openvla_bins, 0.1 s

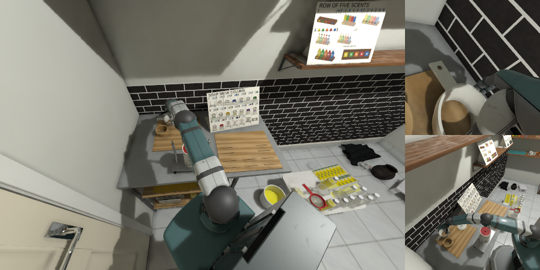R -263 -139 1108, 0 66 75, -39 -69 61, 96, tips 15 -16 121, 21 109 123, 4 108 124. Base. Head -39 49. Camera 1598, 0 -66 -75

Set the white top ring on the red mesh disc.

128 128 128 128 128 128 243 128 128 128 128 130 127 128 130 128 128 128 128 128 128
